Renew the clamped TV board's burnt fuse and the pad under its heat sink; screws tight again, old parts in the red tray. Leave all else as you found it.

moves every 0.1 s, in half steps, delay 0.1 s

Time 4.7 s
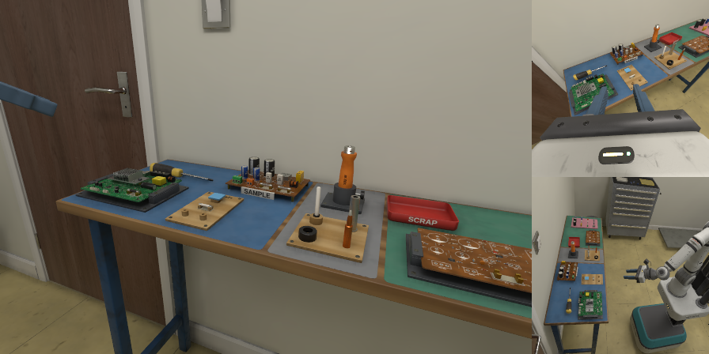C519 R418520371565547560568500427046e384434264

B548500500
B550500500
B549500500
B544500500
B535500500
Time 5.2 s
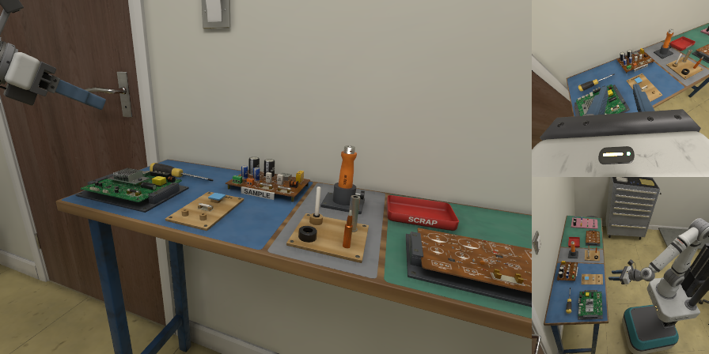C519 R425520395565547560568500427046e391434287

B525500500
B514500500
hold
hold
hold
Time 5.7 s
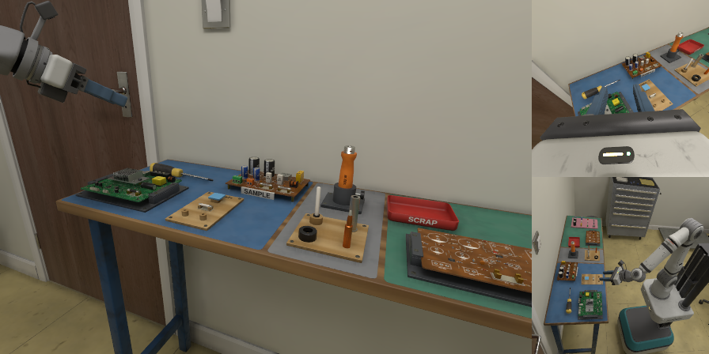C519 R428520406565547560568500427046e394434298

hold
R500514504490490495474
R500530507477476486500
R497538511465456475500
R496536512457440465500
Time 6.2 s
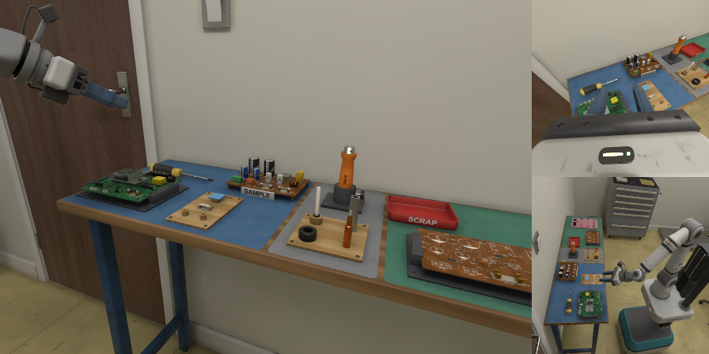C519 R428523406562549561573492432041e394434300

R494530509454432460500
R495526508455430458500
R494522506457430458500
R494522506459430457500
R494522506459430457500
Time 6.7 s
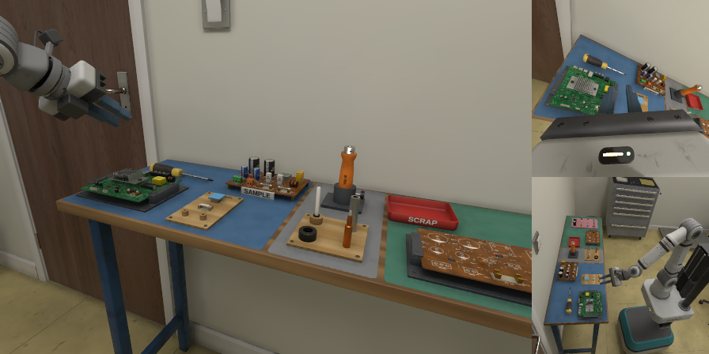C519 R427531409541557571585448493020e394434299

R495522503461430456500
R497520502465432458500
R496518500467434462500
R497518502468438463500
R497518502468438463500
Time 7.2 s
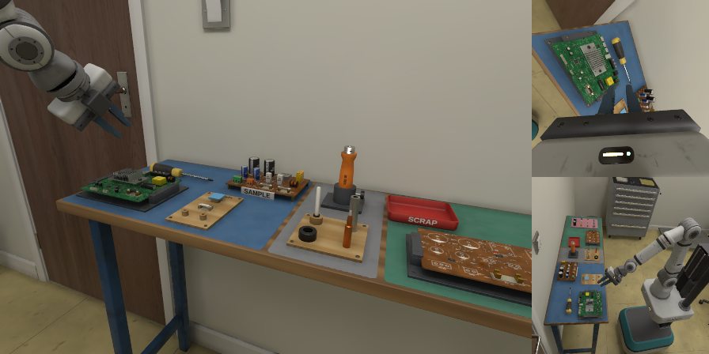C519 R425536409521570569545431556020e395434301

R496520500468434463500
R497520499467428462500
R497520499467426462500
R499520498467424462500
R499520498467424462500
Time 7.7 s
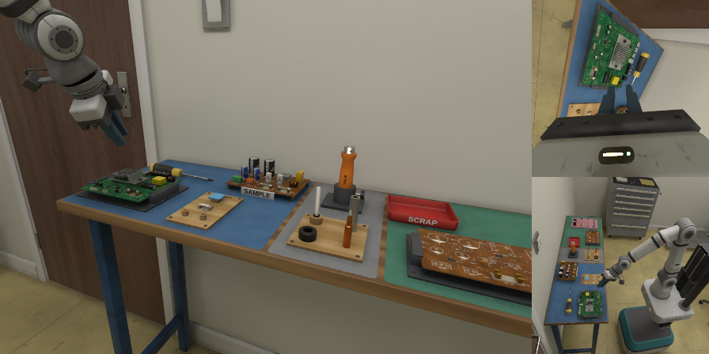C519 R425541409509583555479448583020e398435308

R501520497465422463500
R501520497463422464500
R501518497463422464500
R502518496463424467500
R502516496461424468500
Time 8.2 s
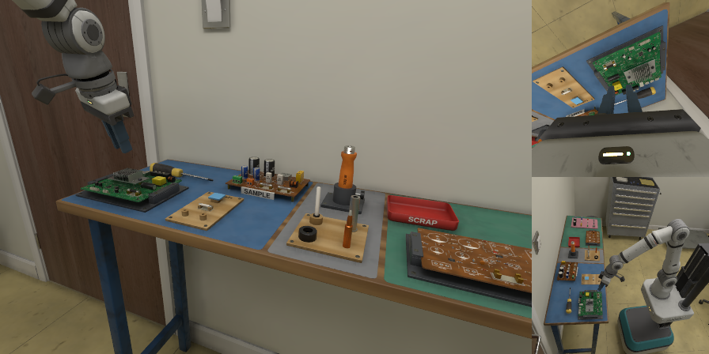C519 R425546409507595531417488555020e400437318

R505516497459424469500
R505516497458424470500
R506516494455426469500
R507514496453426470500
R507514496451428471500
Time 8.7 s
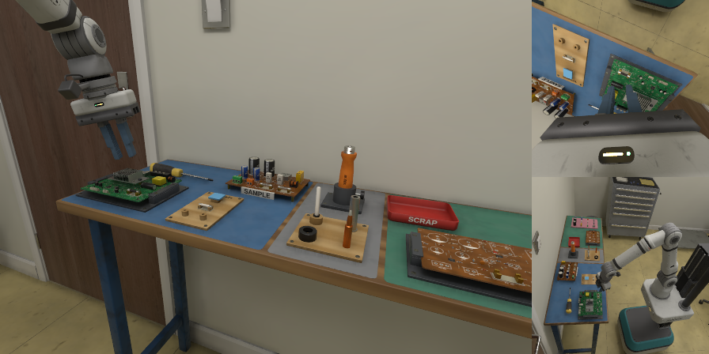C519 R426550408522597504403523488020e400440330

R508514497447430472500
R508514497444432471500
R509516499443436472500
R509518499444442474500
R508522502449452478500
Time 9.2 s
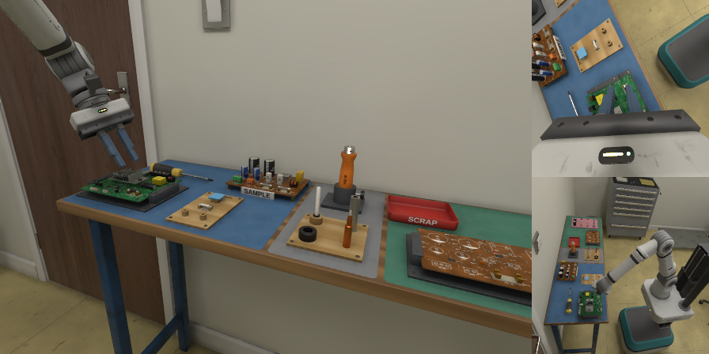C519 R428554407550585482438520424020e395447344

R504524502460466485500
R503526501475480490500
R503516501488492496500
hold
R500500500
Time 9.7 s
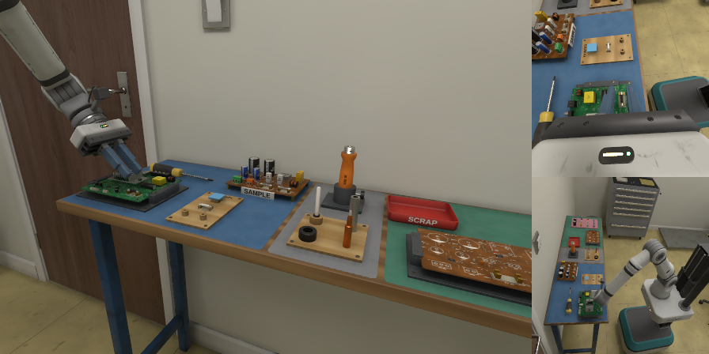C519 R429559407566571473463500407020e392454355

hold
R500502500
R500516500
R499530498
R497538499
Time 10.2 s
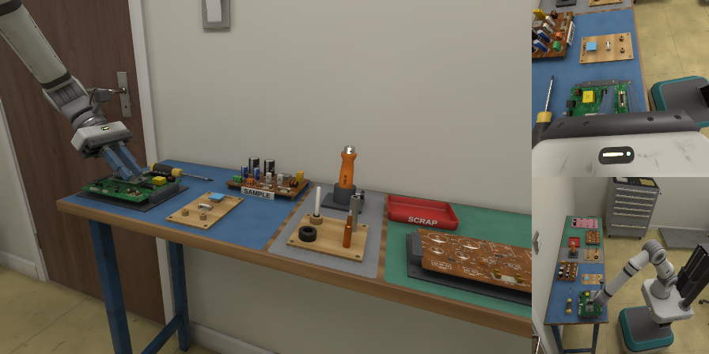C519 R430562407565571473462500407020e392455356

R498534501
R500528500
R500520500
hold
hold
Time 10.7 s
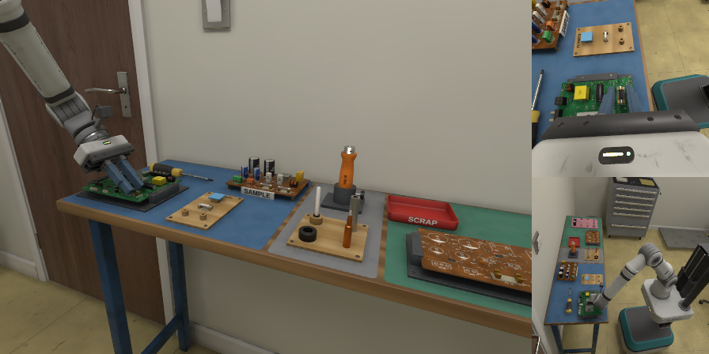C519 R429569407565571473462500407020e392459361

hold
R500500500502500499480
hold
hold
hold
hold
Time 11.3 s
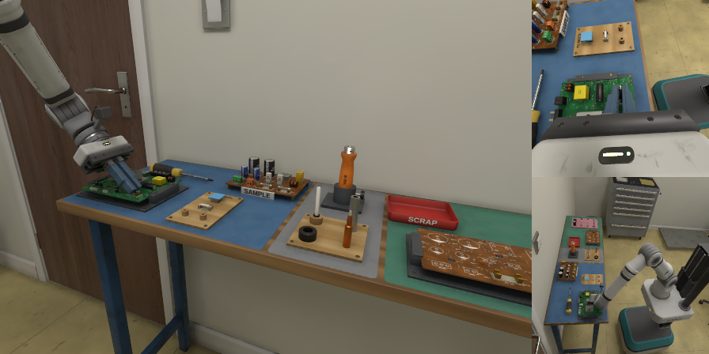C519 R429569407566571474462501407006e392459361

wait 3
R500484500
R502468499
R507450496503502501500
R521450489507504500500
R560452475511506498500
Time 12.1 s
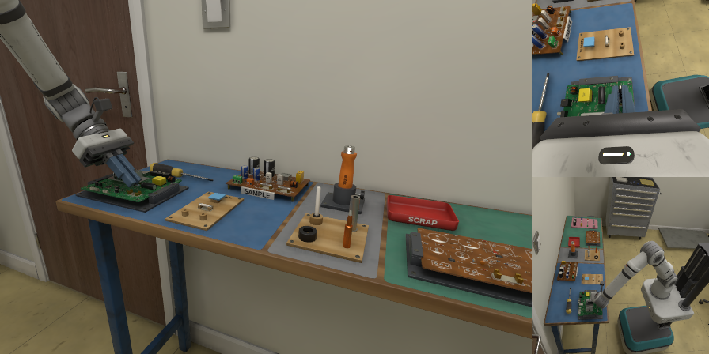C519 R430564407565571474462501408006e392456357

R595456460512504497500
R618460450514498496500
R622464450516488495500
R623466452517478494500
R624466453520470495500
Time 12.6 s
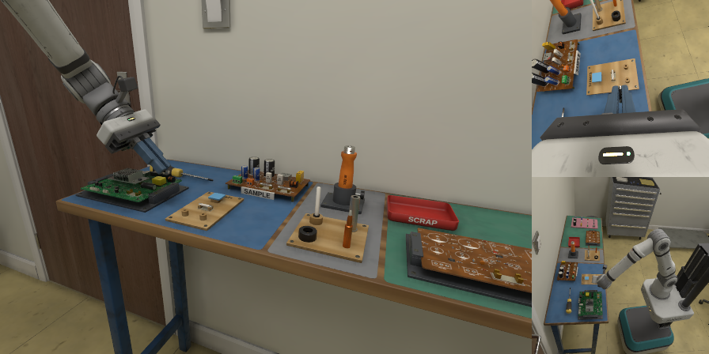C519 R453553397567572482463512408005e401446342

R625466455520466495500
R624466458518464496500
R626472464515464498500
R629476469512464497500
R634484480508464497500
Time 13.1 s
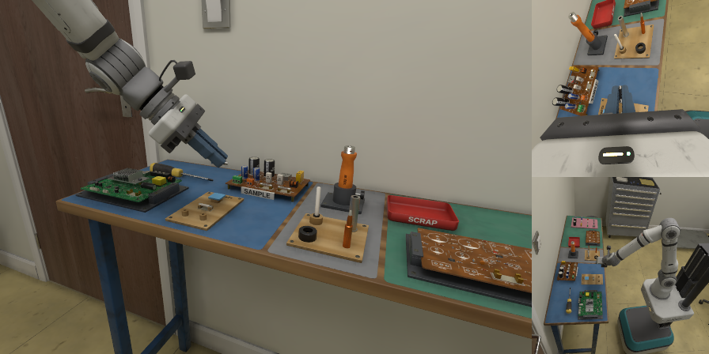C519 R484545386570571514490528405005e409439321

R634490492504462500500
R635498505501460502500
R635504512497456502500
R635508520491452501500
R632510523487448501500
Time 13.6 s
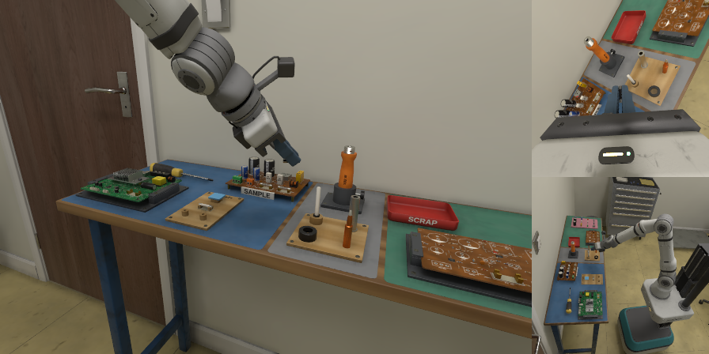C519 R518543385560570539522532408005e426442319

R632512523481448500500
R631514522479448497500
R633516521477454493500
R633518521478460490500
R630528527480468487500
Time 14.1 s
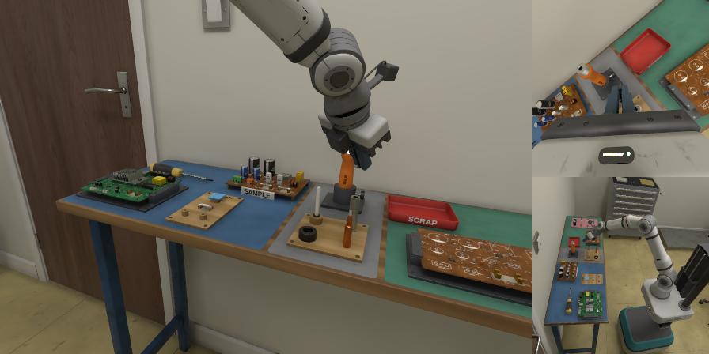C519 R552546390540577549561517423005e453459325

R624538536483476485500
R601554548492484486500
R573562553495490489500
R542556549
R521540537
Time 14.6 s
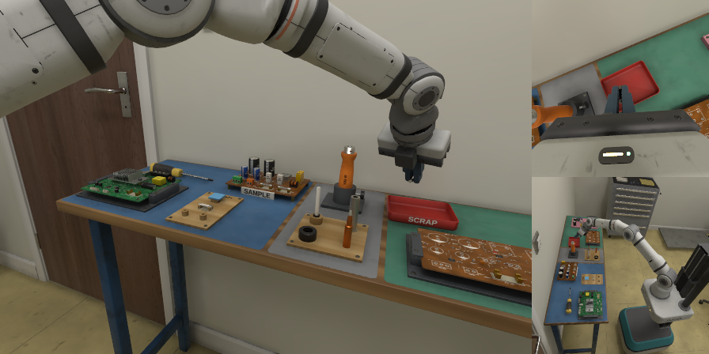C519 R580557398539580546576501435005e475489333

R505522520
R503508508502500499500
R499500503
hold
R498502501
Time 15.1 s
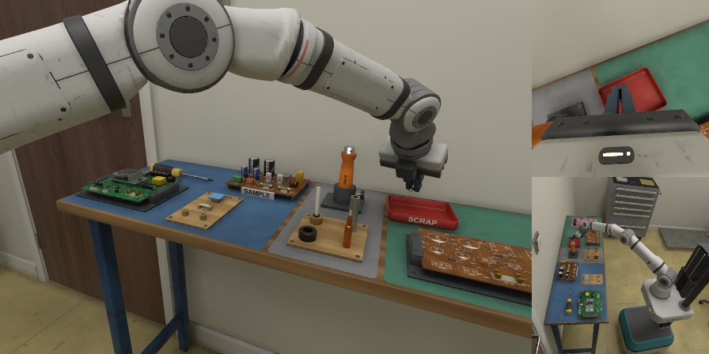C519 R582563403540579547576500435005e477497337

R493518504
R490538506
R490550506
R495548503
R498536501
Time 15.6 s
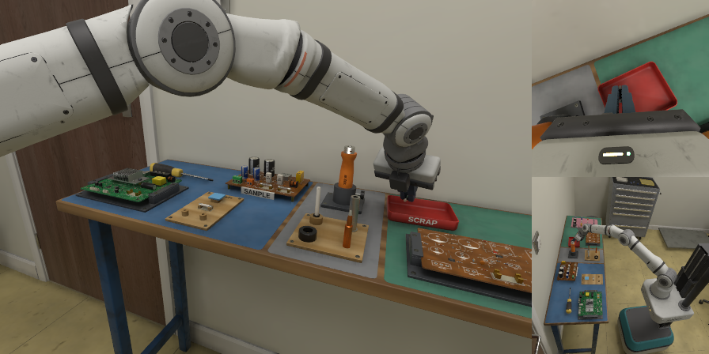C519 R581570404540579547576500435005e477498337

R498524501
R500512500
hold
R499500498
hold
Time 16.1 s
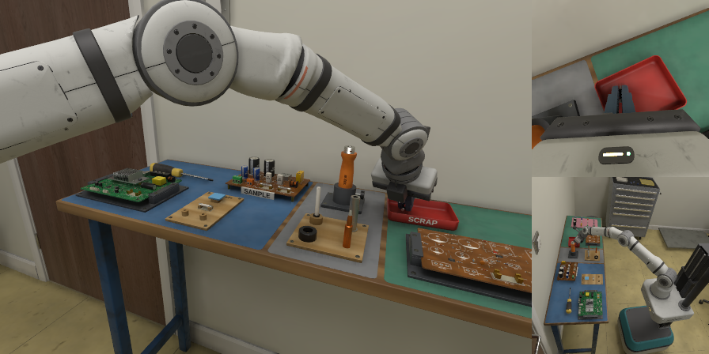C519 R581575404540579547576500435005e478501338

hold
R500500500500500500511
hold
hold
hold
R500496500
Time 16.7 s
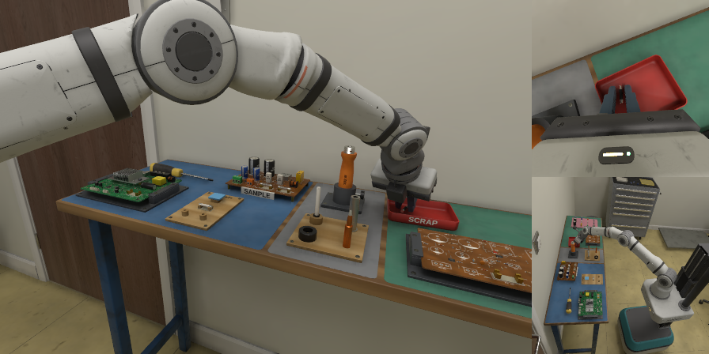C519 R581575404540579547576500435016e478500338

R499476494
R494452487500500500506
R485422469503504501500
R474408455506508501500
R447412448509516504500
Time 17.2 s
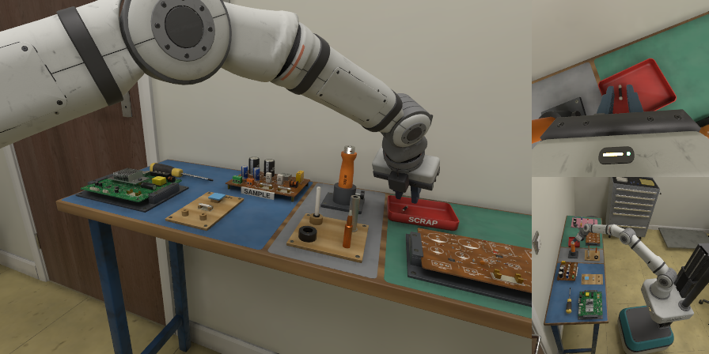C519 R579567402540579547576501435022e476493336

R419432449516524507500
R397452456522534510500
R387464459526546507500
R382474463524554504500
R381482464520558502500
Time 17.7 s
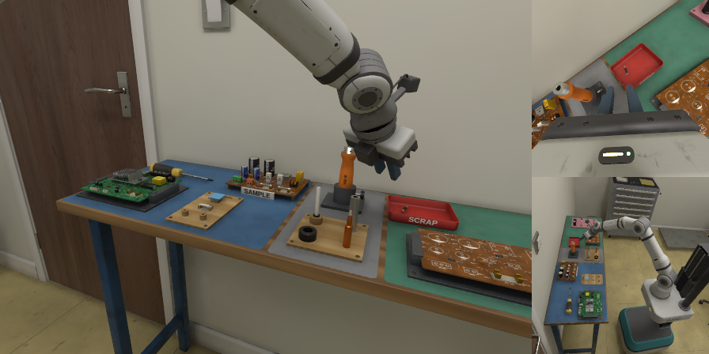C519 R559550390549573548557515419022e457463326

R387488467514556500500
R391492469509552499500
R386500477504552500500
R378508482498552501500
R374516498493550500500
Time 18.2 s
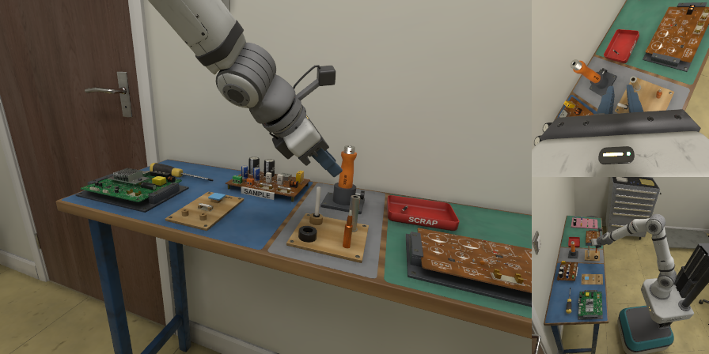C519 R529546382568567528514526405022e432446324

R374522513489548502500
R378532527486546504500
R381538539481546507500
R384544549479538508500
R387546556480530510500
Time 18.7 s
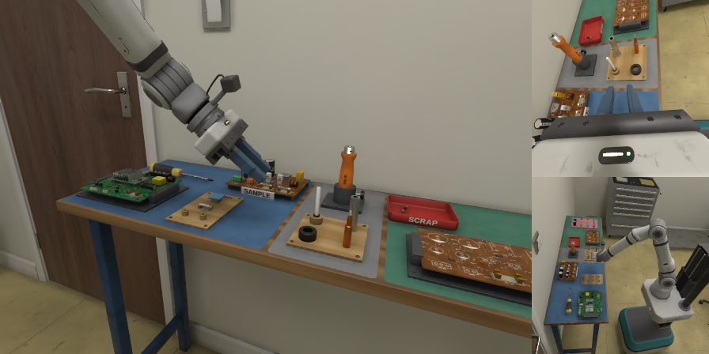C519 R498552384572569492473517405022e420446335

R396544556484516508500
R408542553487504506500
R431536541490498504500
R456528528493496504500
R480518513
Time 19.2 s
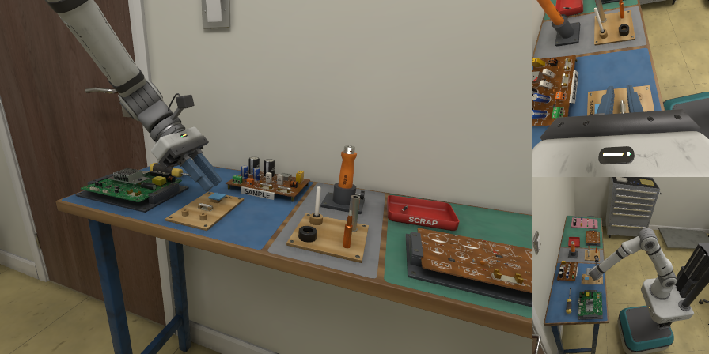C519 R474562397566570473460502408022e413454352

hold
R498502501
hold
R500500500500498500500
hold
R500504500
